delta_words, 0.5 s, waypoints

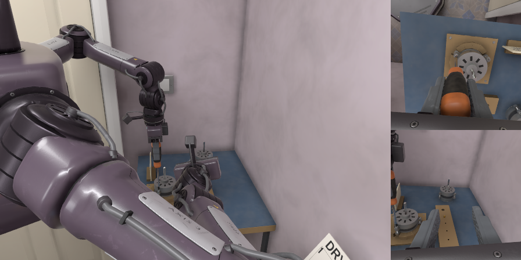R 23 412 677, 12 27 96, 97 -26 -5, 44. L -130 488 843, 2 100 0, -16 0 99, 29. Base. Camera 707, 1 42 91, 100 -1 0

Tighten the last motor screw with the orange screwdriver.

R right 0 L down 8 cw 31 close 28 B500500500
